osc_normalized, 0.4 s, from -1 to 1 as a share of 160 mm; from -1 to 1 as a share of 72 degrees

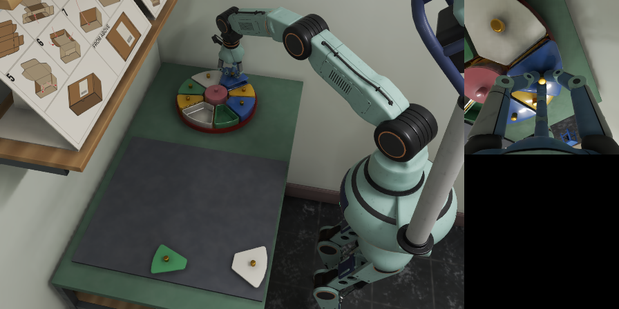R 544 -438 85, 0 -12 -99, -90 -44 5, 10, tips 0 -12 145, 12 6 146, -11 7 146. Base. Camera 259 857 1177, 14 -63 -77, -98 -21 0

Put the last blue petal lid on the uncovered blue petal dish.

[-0.003, 0.000, -0.030, 0.000, 0.000, 0.000, 1.00, 0.000, 0.000, 0.000, 0.000, 0.000, 0.000, 0.000, 0.000, 0.000, 0.000, 0.000, 0.000]
